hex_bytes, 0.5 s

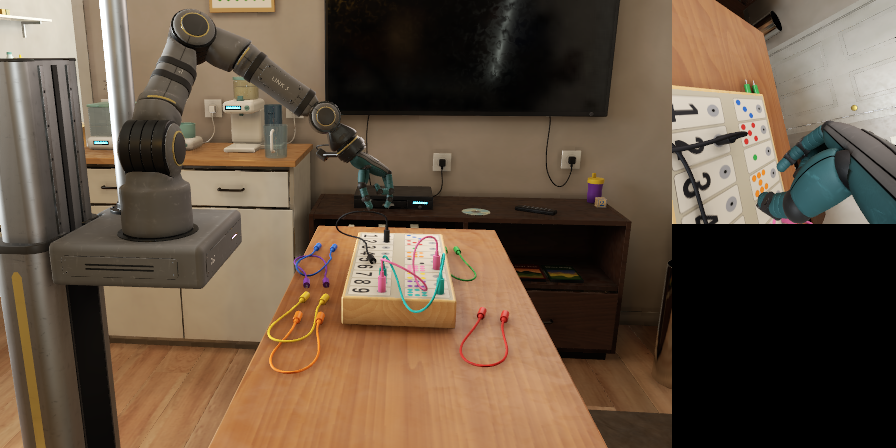R 91 310 1311, 10 94 -32, 95 1 31, 16, tips 13 19 105, 13 59 105, 5 36 62. Base. Camera 465, 0 26 97, 100 0 0

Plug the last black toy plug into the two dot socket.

7D66D58E28813C48E8CF4800800800800800800800800800800800800
